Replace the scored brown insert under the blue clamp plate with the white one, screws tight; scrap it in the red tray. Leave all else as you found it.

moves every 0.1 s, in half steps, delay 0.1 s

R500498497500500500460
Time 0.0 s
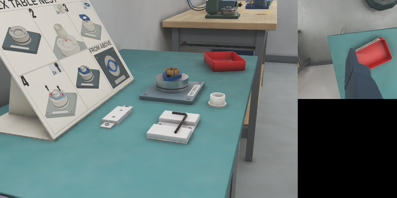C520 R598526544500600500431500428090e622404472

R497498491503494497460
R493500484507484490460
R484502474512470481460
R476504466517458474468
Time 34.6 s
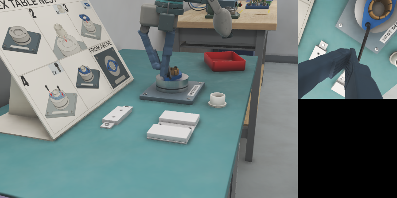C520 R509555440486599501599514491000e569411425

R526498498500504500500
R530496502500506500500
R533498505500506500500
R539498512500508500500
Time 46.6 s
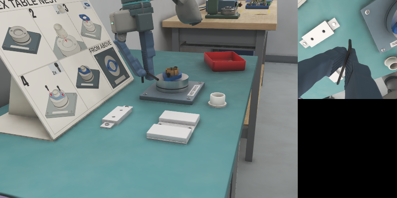C520 R499556429512599488591493541003e560424423

R453540459501466503500
R475534476501480503500
R491528489499492502500
R500514500499498502500
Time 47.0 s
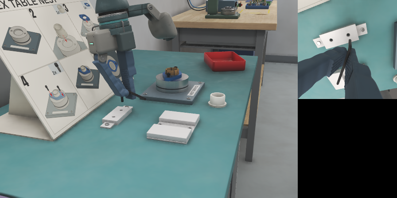C520 R490564422514599491581493559003e552436417

R502504501
hold
hold
R502500501499500502500
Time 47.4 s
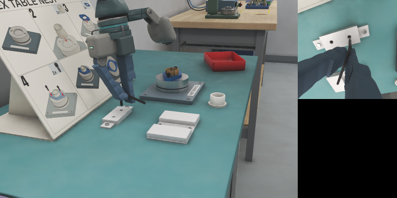C520 R490565421514599491580494559003e551437417

R500504503499500504500
R500506503498502506500
R500506500
R501506498
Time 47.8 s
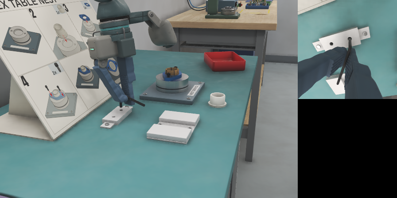C520 R490567422511599490581497559003e551437418

R503506500
R503506500
R503506502
R503508500
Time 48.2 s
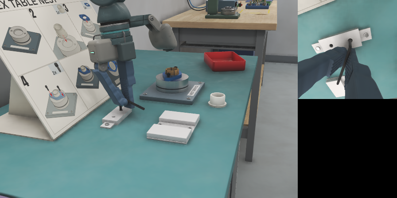C520 R490569422511599490581497559003e551439418

R503508500
R503506500
hold
hold
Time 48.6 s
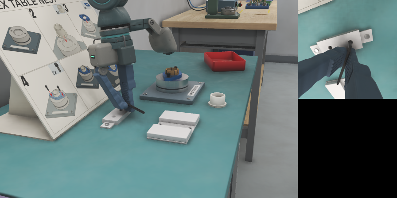C520 R490571422511599490581497559003e550440418

hold
R503498500
R503500500500500500510
R503500500500500500509
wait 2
